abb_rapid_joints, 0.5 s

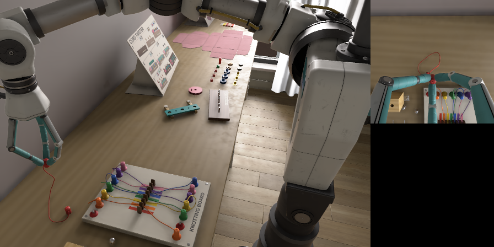R joints 110 -4 -116 56 -63 75 -11, 611 159 169, 6 2 -100, -43 -90 -4, 8, tips 0 -9 199, 9 6 199, -10 6 199. Torso joints 334. Base. Camera 114 502 645, 28 -76 -59, -93 -36 1
MoveAbsJ [109.8,-3.8,-116.3,55.8,-62.6,75.2,-11.5], vmax, fine, tool0;
g_MoveTo 8.0;
Set_thumb [0.0,-9.3,198.8];
Set_index [8.8,6.1,199.0];
Set_middle [-9.6,5.7,199.0];
Set_torso [333.8];
Set_base [0.0,0.0,0.0];

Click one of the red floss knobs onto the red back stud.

MoveAbsJ [107.5,-3.0,-119.1,73.2,-68.3,66.7,3.7], vmax, fine, tool0;
g_MoveTo 7.7;
Set_thumb [0.0,6.3,193.2];
Set_index [-11.1,-6.0,190.2];
Set_middle [9.8,-6.1,190.2];
Set_base [0.1,0.0,0.0];
